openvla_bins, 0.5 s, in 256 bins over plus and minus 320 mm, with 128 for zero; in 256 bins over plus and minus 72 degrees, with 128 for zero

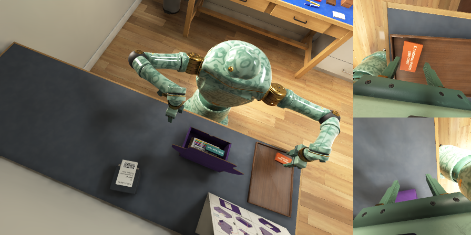R -19 -17 940, -9 39 92, 37 -84 40, 70. L 612 233 984, -10 39 92, -47 80 -39, 63. Base. Camera 1780, 10 -38 -92

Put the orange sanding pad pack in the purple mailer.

128 128 128 128 128 128 163 128 131 139 128 128 127 127 128 128 128
